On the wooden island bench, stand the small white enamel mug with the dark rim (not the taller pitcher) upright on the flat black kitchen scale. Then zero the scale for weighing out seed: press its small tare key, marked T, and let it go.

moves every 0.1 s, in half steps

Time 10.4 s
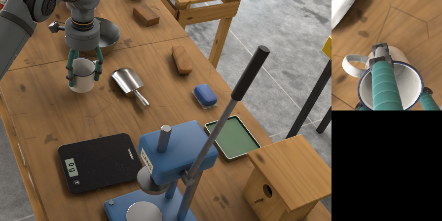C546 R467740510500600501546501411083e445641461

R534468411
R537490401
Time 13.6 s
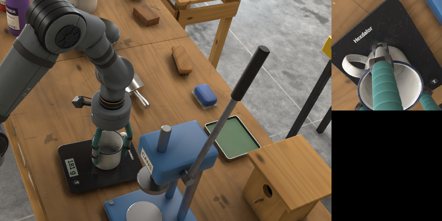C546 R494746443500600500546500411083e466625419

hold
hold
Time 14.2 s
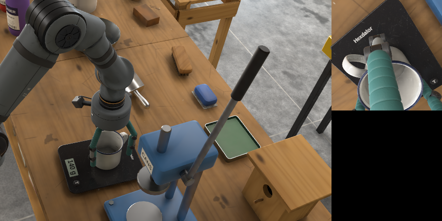C546 R494746443500600500546500411107e466625419

R500476500
R500456500
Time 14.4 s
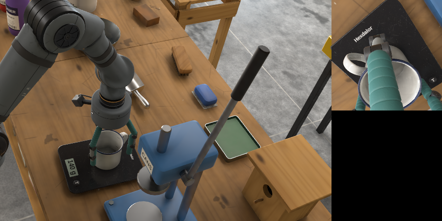C546 R494744443500600500546500411107e465624418

R500434500
R500426498
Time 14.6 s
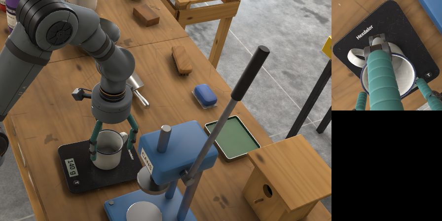C546 R494737443501600501546500411107e461621416

R500436498
R500454500
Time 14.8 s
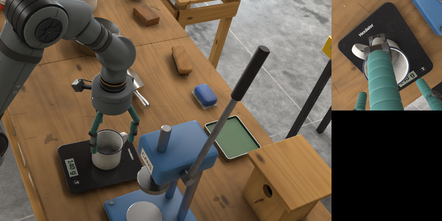C546 R494729443501600501546500411107e458618413

R500478502
R500494500498500500500
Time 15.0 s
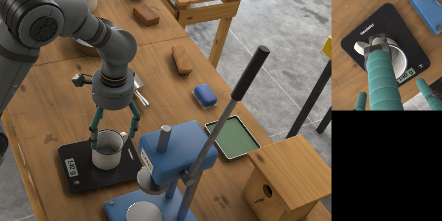C546 R494726443501600501546500411107e457617412

hold
hold
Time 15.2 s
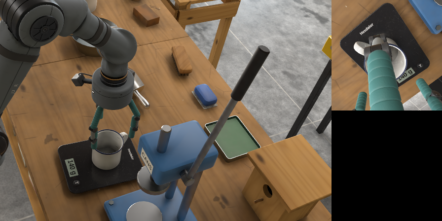C546 R494726443501600500546500411107e457617413

R488502486500500502460
R471502469500500506460
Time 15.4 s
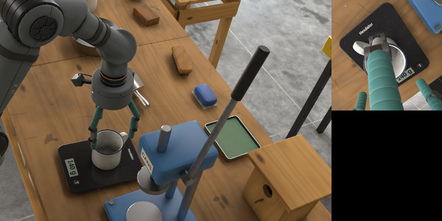C546 R493726442500600500546500411107e456617412

R455500449500500508460
R444500435500500510460
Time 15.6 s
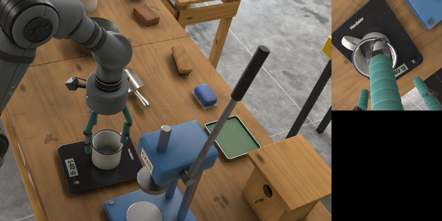C546 R489726437497600500546501411094e454615408

R438504430500500512460
R438516432500500514460
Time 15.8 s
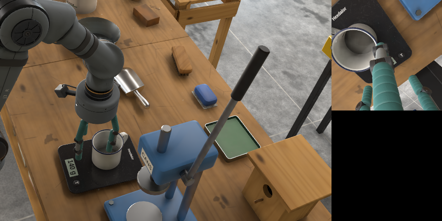C546 R482727429494600501546503411076e451613403

R449542445500500514460
R465568463500500514460
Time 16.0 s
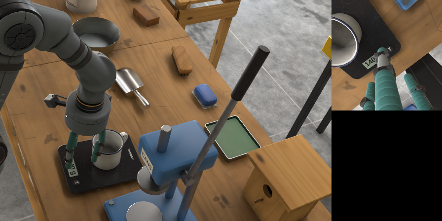C546 R476731423489599501546506411058e452613400

R482582482498500512460
R494580496500500508460
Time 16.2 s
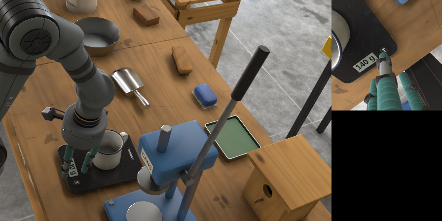C546 R474740420484599501545508411040e459617403

R500562500500500504467
R500540498
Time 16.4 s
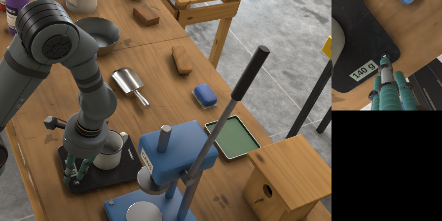C546 R474747420482598501545509411022e466621406

R500518500
hold
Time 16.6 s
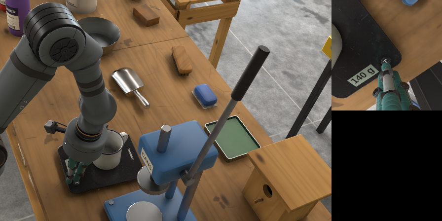C546 R474750420482598501545509411005e467622407

hold
R500500500
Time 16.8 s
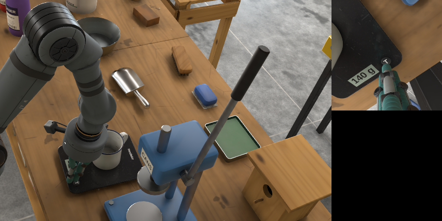C546 R474750420483598501545509411004e467622407

hold
R502504500
R504510500
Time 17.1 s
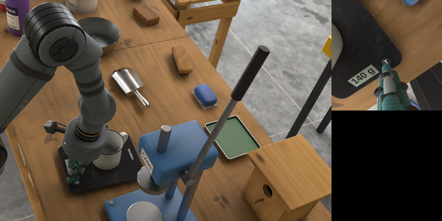C546 R474750420483598501545509411004e467623407

R504512498
R504510498
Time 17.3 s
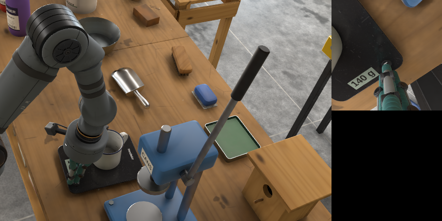C546 R474751420482598501545509411004e469624408

R502508500
R500508500
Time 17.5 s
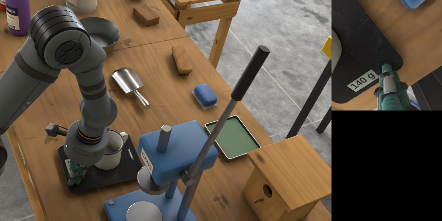C546 R475752420482598501545509411004e470624408

R498508500
R498508500
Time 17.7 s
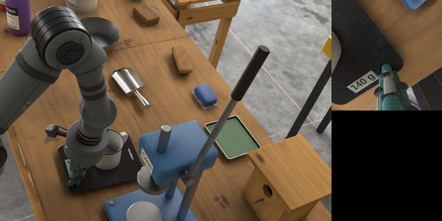C546 R475753420483599501545509411004e470625408

R500500500
hold
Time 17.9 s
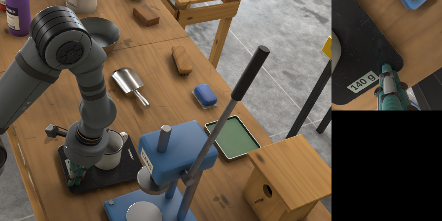C546 R475753420483599501545508411004e470625408

hold
hold
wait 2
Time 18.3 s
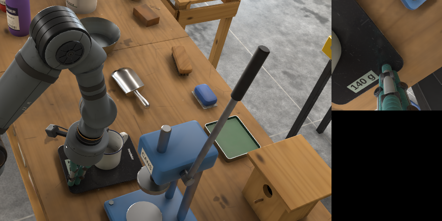C546 R475753420483598501545509411004e470625408

R498488500
R498470500
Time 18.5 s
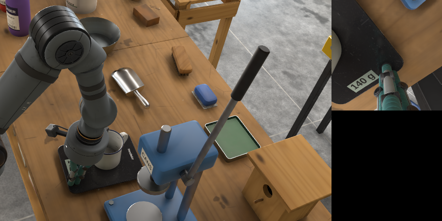C546 R475752420483598501545509411004e469624408

R500456500
R500452500
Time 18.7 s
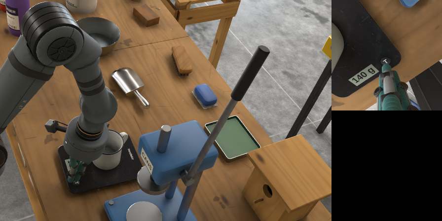C546 R475747420483599501545509411004e465621406

R500468500
hold
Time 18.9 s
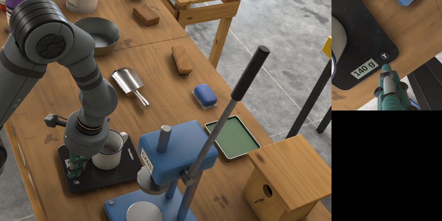C546 R475743420483599501545509411004e462619404

R500500500
hold
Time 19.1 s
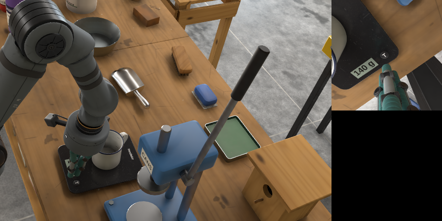C546 R475743420483598501545509411004e462619404

R500498500500500500540
R500482500500500500540
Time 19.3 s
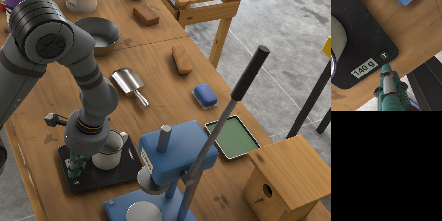C546 R475743420483598501545509411004e462619404

R500460500500500500540
R496438498500500500540
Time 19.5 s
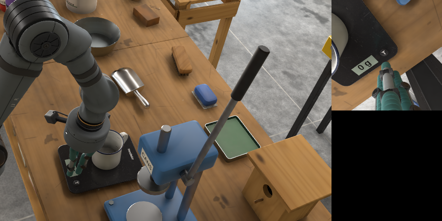C546 R475738420483598501545509411016e459617402

R492424494500500500540
R484422490500500500540
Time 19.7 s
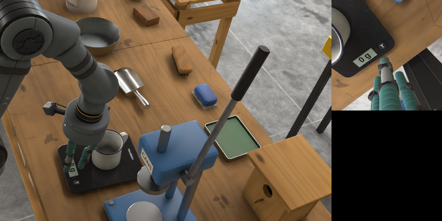C546 R474730420483599501545509411033e453613398

R478430489498500500540
R478448489498500502540
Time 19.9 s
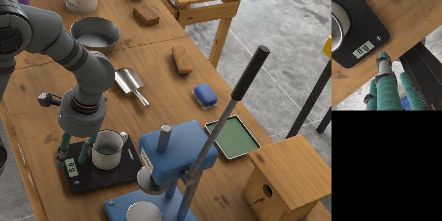C546 R472722418484599501545508411051e446611394

R482466492500500502540
R490484494500500502540
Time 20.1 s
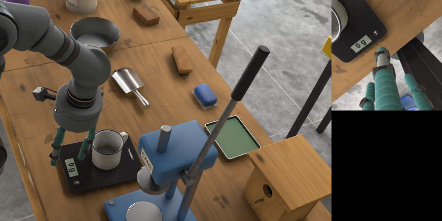C546 R470718418483599501545509411069e442610392

R496496498498500502540
R500500500498500502540
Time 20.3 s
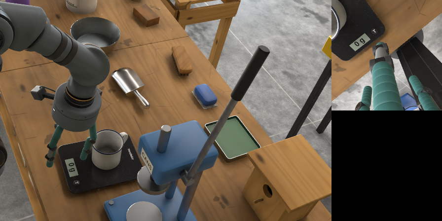C546 R469718417483599501545509411087e441610391

R500500502500500500540
R500500500500500500532
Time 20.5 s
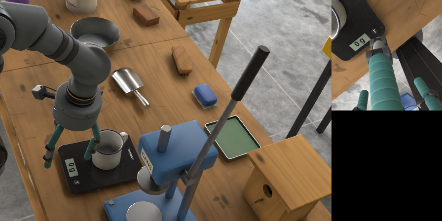C546 R469718417483598501545509411105e442610391

hold
hold
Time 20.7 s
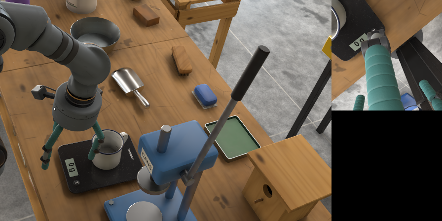C546 R469718417483598501545508411122e442610392

hold
hold
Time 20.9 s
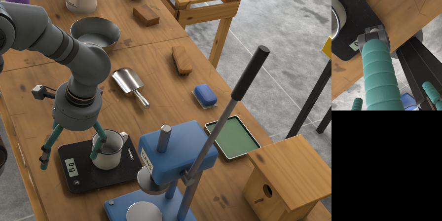C546 R469718417483598501545508411128e442610392

hold
hold
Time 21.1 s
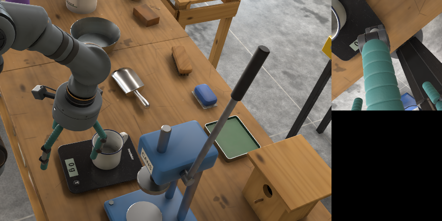C546 R469718417483598501545508411128e442610392

hold
hold
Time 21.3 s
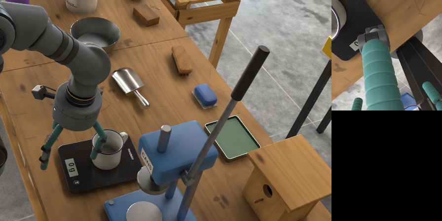C546 R469718417483598501545508411128e442610392

hold
hold
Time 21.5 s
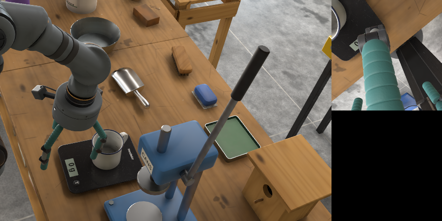C546 R469718417483598501545508411128e442610392

done
